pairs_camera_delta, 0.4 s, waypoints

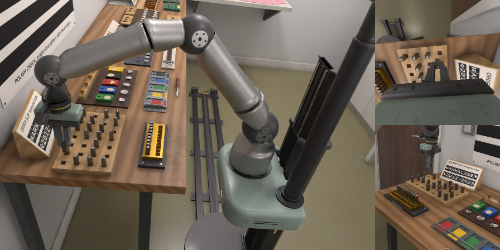R -351 47 860, -12 79 60, -99 -8 -8, 11. Base. Camera 687, 11 -79 -60

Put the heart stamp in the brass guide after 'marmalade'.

position x=+122 y=-61 z=+82 rotation rx=-0.1 ry=+0.1 rz=-0.1 grip=-11 | base forward=+0 left=+0 turn_left=+0.0
